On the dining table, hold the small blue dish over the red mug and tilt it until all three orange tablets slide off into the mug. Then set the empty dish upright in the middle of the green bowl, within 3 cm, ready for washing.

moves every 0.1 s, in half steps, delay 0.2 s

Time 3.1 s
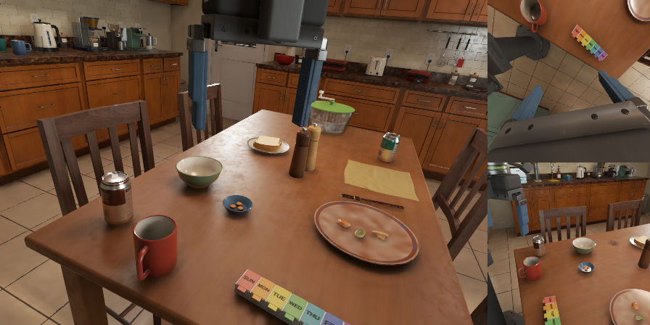C525 R502523323500600500593500536110

hold
R500504508
R500510523
R501522546502502500500
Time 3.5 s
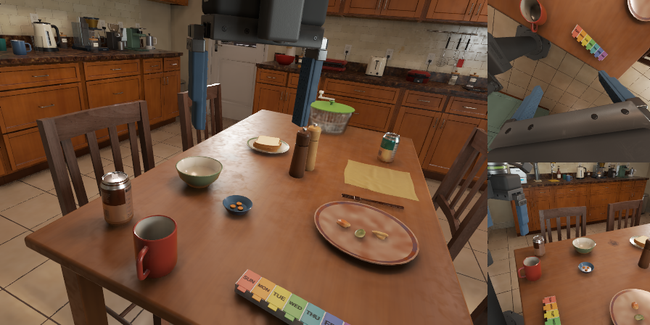C525 R502523323500600500593500536110

R501534570504506501500
R502542591506508501500
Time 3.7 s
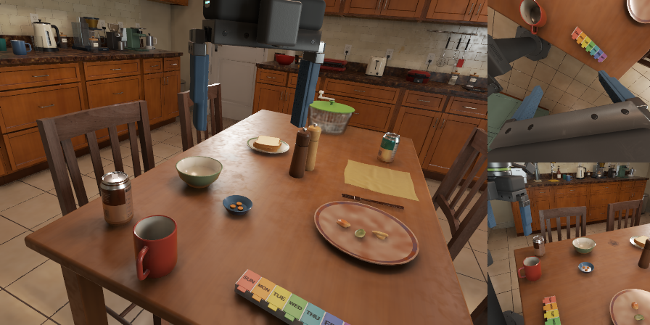C525 R502524325500600500593500536110

R501546601508508502500
R501548601508508502500
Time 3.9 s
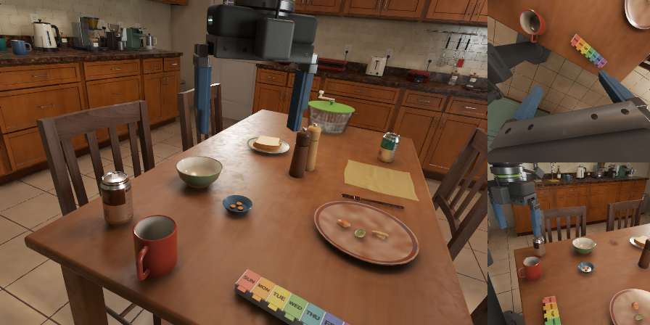C525 R502529335500600502594500533110

R501550601508510502500
R503552602510510502500
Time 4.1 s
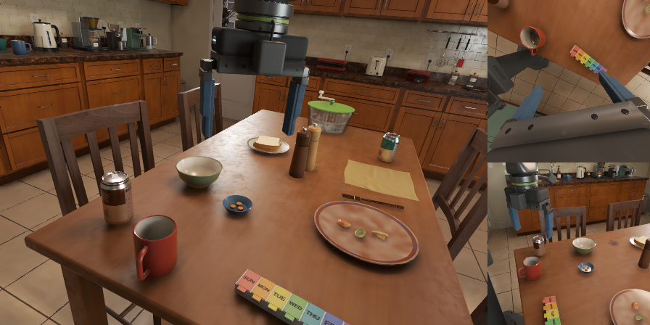C525 R502533345499600504595500530110

R503552602510512502500
R502554599510512502500
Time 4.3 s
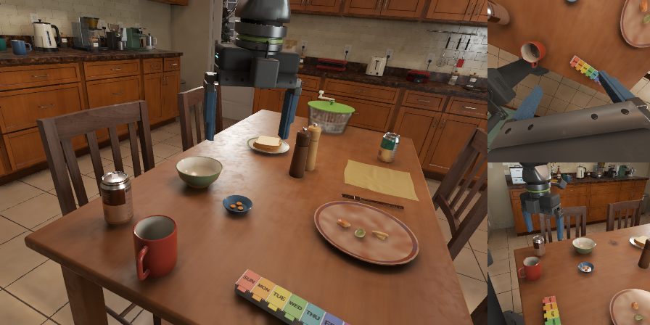C525 R502539356498600507596500527110

R501558601510512502500
R502562598510512501500
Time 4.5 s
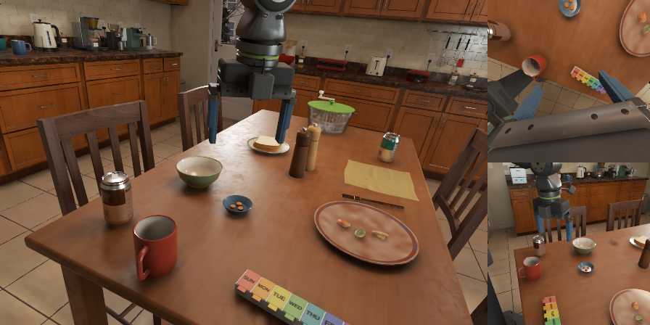C525 R503544367498599510597500523110

R502564596512512501500
R502568591512512501500
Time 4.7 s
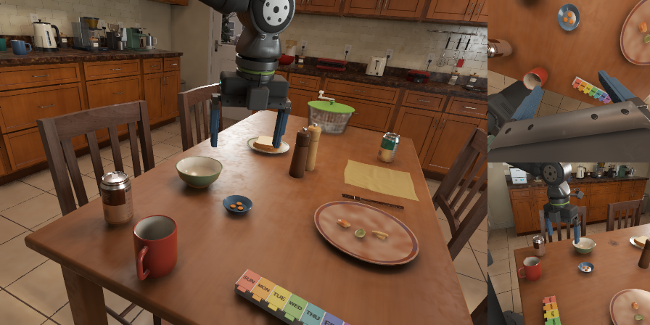C525 R503550377497599513598500519110

R502572589510512501500
R502576583510510501500
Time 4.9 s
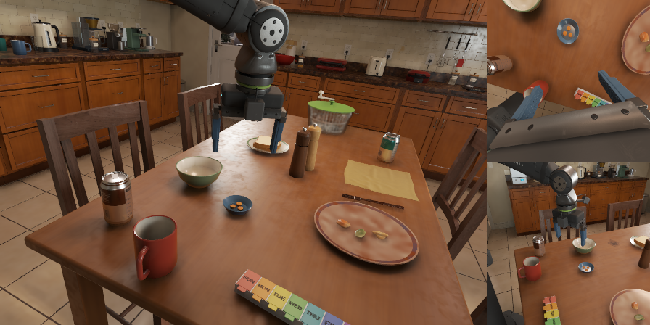C525 R503557387497598517599500514110

R503582579510510501500
R503586571508510500500
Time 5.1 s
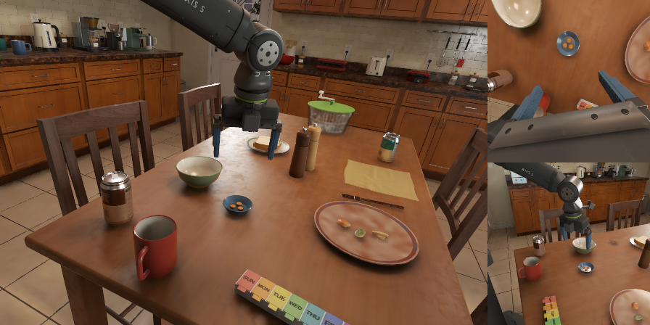C525 R503565396498598520599500510110

R502594565506508500500
R503592552506506500500
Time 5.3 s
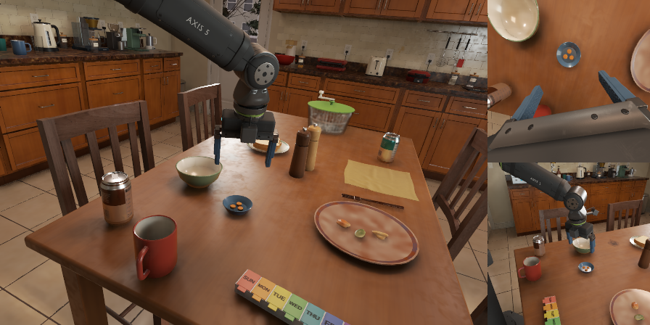C525 R503571402498597523600500508110

R502586540506506500500
R502564525
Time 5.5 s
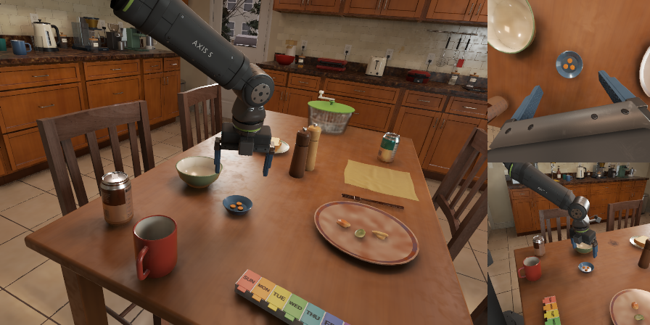C525 R503581409499597525600500504110

R501542513
R501520504
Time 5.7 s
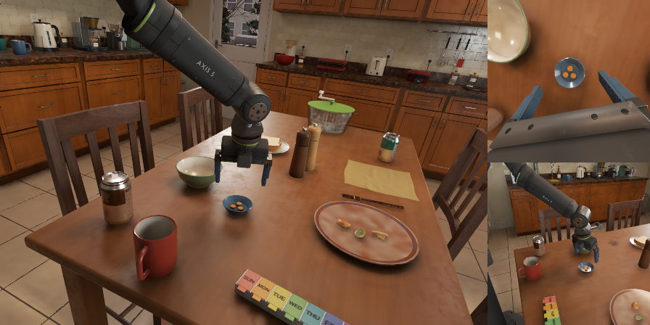C525 R503592414499596527600500502110

R500512502
hold
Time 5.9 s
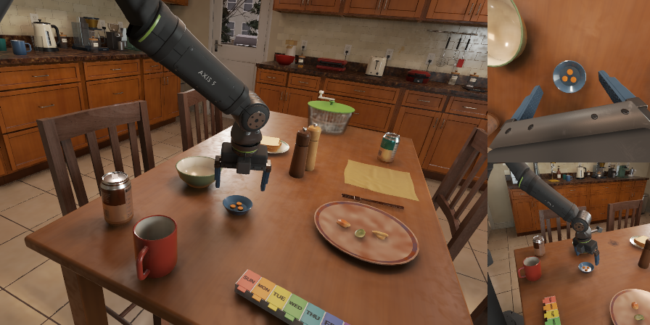C525 R504596415500596527600500502110

hold
hold
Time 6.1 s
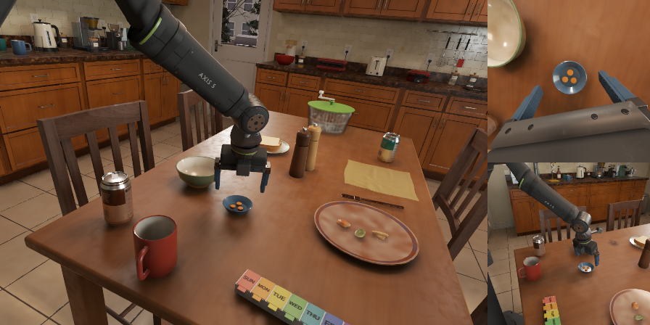C525 R504597415500596527600500502110

hold
R500514500
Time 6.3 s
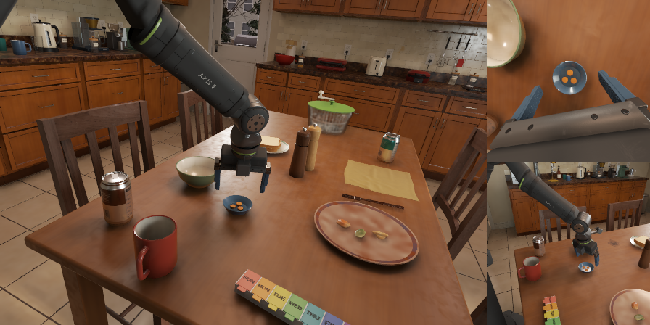C525 R504596415500596527600500502110

R498530500
R498546500
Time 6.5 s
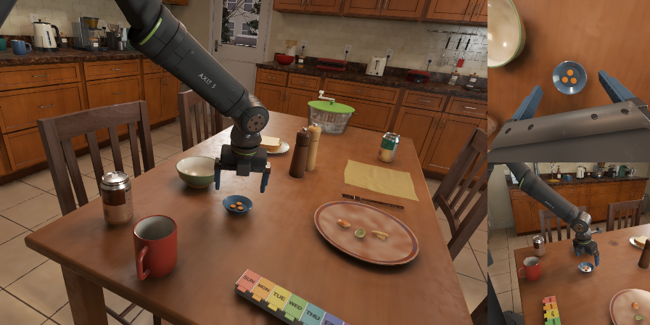C525 R504597415500596527600500502110

R499552498
R500544500
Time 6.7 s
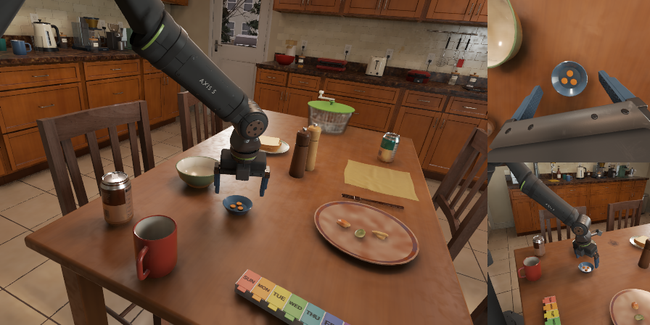C525 R504599415500596527600500502110

R500528500
R500512500
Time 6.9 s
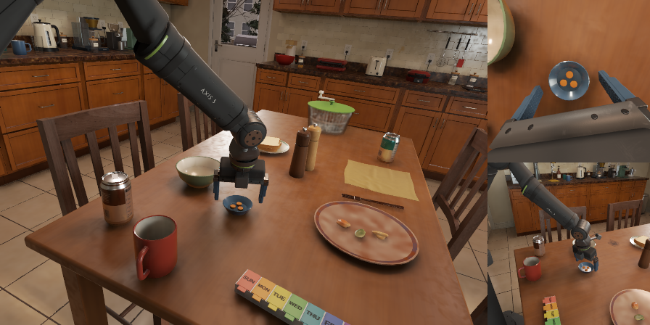C525 R503606415500596527600500502110

hold
hold
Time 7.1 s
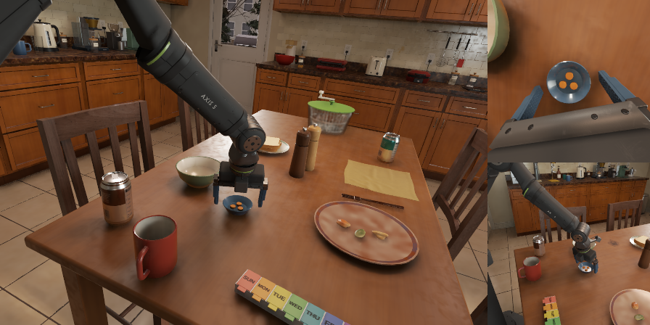C525 R503608415500596527600500502110

hold
R500500500500500500460
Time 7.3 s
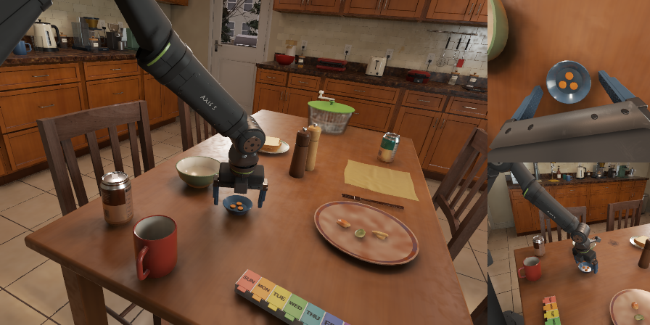C525 R503608415500596527600500502110

hold
hold
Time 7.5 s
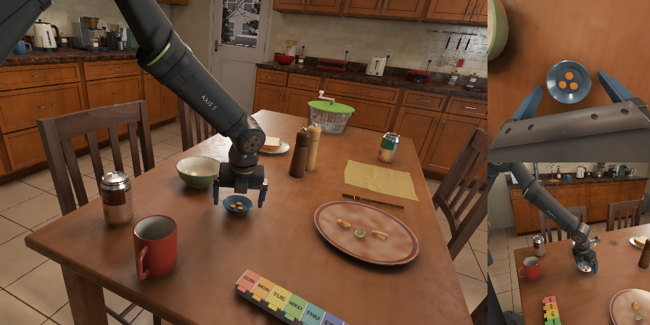C525 R503608415500596527600500502110

hold
hold
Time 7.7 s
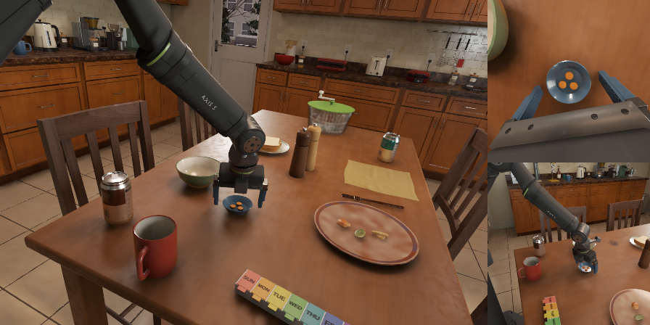C525 R503608415500596527600500502110

hold
hold
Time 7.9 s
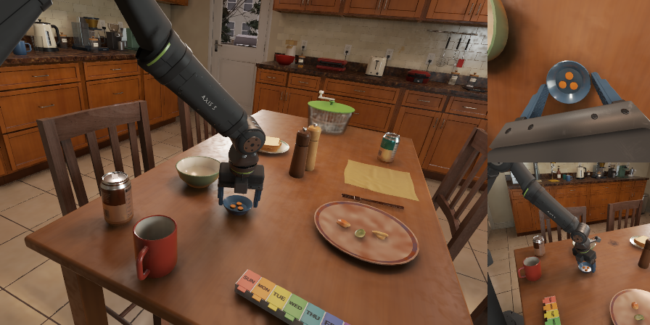C525 R503608415500596527600500502082

hold
R500494500
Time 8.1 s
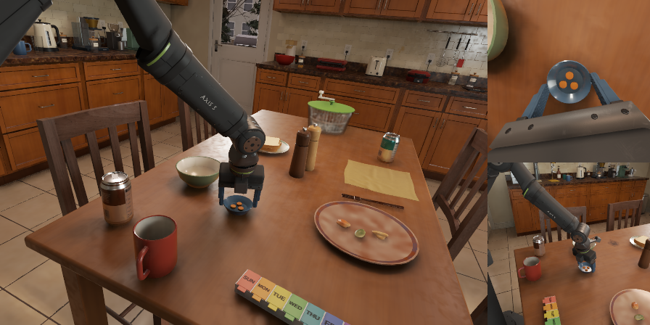C525 R503608415500596527600500502082

R500482500
R497460495
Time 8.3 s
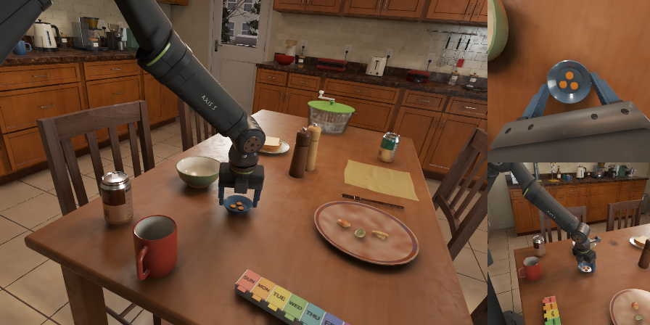C525 R503608415500596527600500502082

R492438490
R484418475
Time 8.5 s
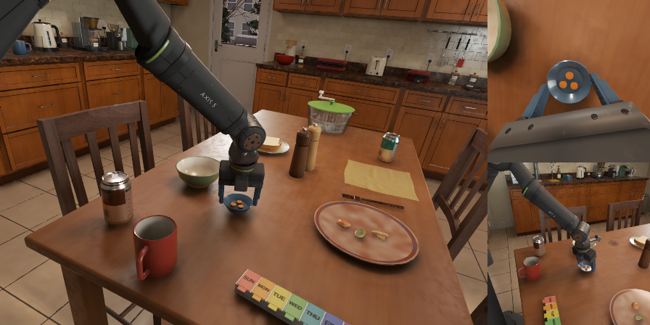C525 R503606415500596527600500502082

R472410458
R458414440
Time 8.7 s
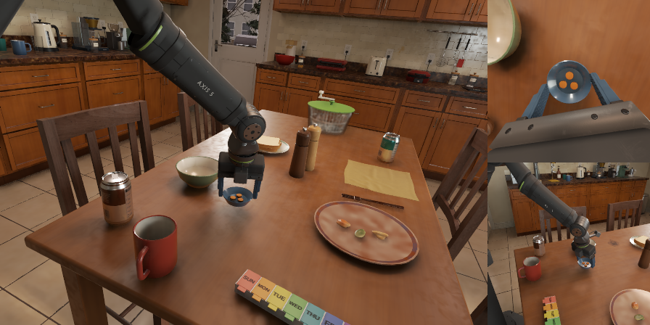C525 R503601414500596528600500502082

R446430428
R440446419498500501500
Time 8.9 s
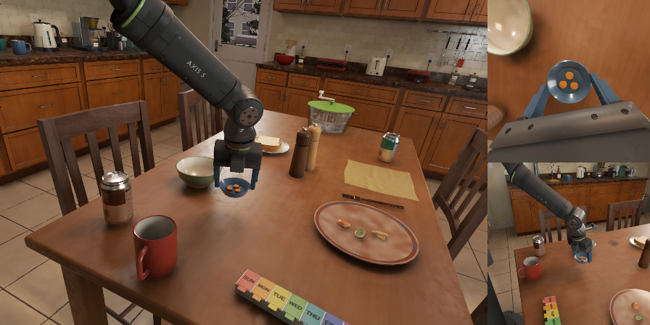C525 R499589408500596528600499502082

R438460412496500501500
R433474405491500502500
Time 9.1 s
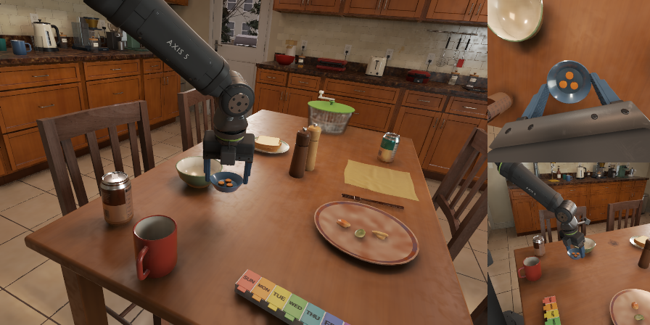C525 R494584403500596528600499502082

R432484404485500500500
R430494402484500500500
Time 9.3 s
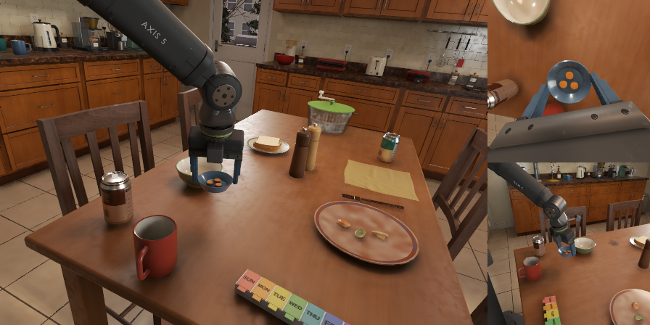C525 R488579394500596527600500501082

R429502399482500499500
R433508405484500500500
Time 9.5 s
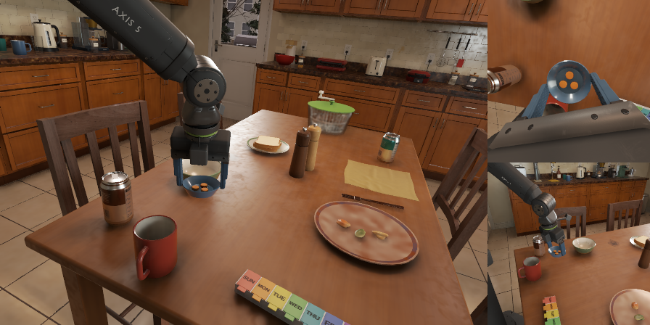C525 R481578384500597523600500501082

R440512419487500501500
R452512436491500502500
